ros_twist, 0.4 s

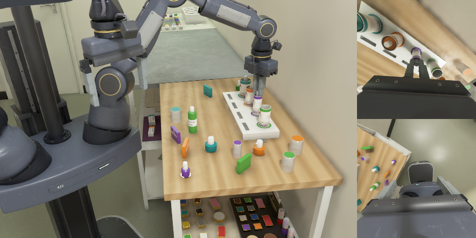R 373 56 310, 0 0 -100, 0 -100 0, 110. L 330 619 118, 0 0 -100, 99 -11 0, 12. Base. Camera 925 -224 564, -69 54 -48, 64 76 -5

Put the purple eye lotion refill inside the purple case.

right_twist: {linear: {x: 0.000, y: 0.000, z: 0.000}, angular: {x: 0.00, y: 0.00, z: 0.00}}
right_gripper: {position: 0.110}
left_twist: {linear: {x: -0.002, y: 0.001, z: -0.014}, angular: {x: 0.01, y: 0.00, z: 0.00}}
left_gripper: {position: 0.026}
cmd_vel: {linear: {x: 0.000, y: 0.000}, angular: {z: 0.000}}
